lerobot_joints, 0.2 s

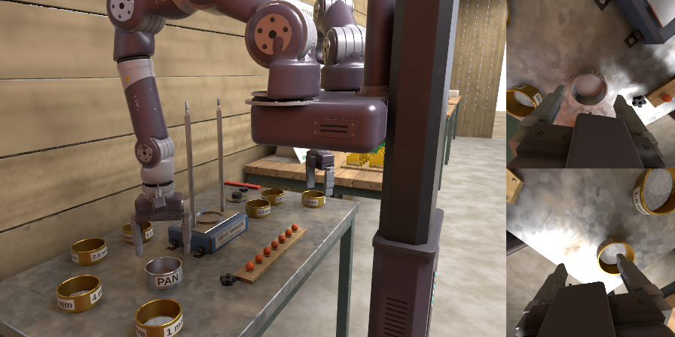R joints 53 47 50 105 -1 -22 -107, 179 -347 840, 0 1 -100, 81 -58 -1, 94. L joints 10 53 35 102 -1 -10 -65, 328 235 840, 0 0 -100, -83 -56 0, 94. Torso joints 849. Base. Camera -226 785 1210, 49 -84 -24, -87 -50 -2
{"right_j1.pos": 53.4, "right_j2.pos": 46.9, "right_j3.pos": 49.9, "right_j4.pos": 105.4, "right_j5.pos": -0.8, "right_j6.pos": -21.8, "right_j7.pos": -107.1, "right_grip.pos": 100, "left_j1.pos": 10.1, "left_j2.pos": 53.3, "left_j3.pos": 35.4, "left_j4.pos": 101.6, "left_j5.pos": -1.4, "left_j6.pos": -10.2, "left_j7.pos": -64.7, "left_grip.pos": 100, "t1.pos": 848.7, "forward.pos": 0.0, "left.pos": 0.0, "turn_left.pos": 0.0}

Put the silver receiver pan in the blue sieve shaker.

{"right_j1.pos": 53.2, "right_j2.pos": 44.7, "right_j3.pos": 48.6, "right_j4.pos": 106.8, "right_j5.pos": -0.8, "right_j6.pos": -19.6, "right_j7.pos": -106.9, "right_grip.pos": 100, "left_j1.pos": 10.4, "left_j2.pos": 45.6, "left_j3.pos": 47.9, "left_j4.pos": 93.1, "left_j5.pos": -1.9, "left_j6.pos": -6.4, "left_j7.pos": -64.4, "left_grip.pos": 100, "t1.pos": 837.8, "forward.pos": -0.2, "left.pos": 0.0, "turn_left.pos": 0.0}
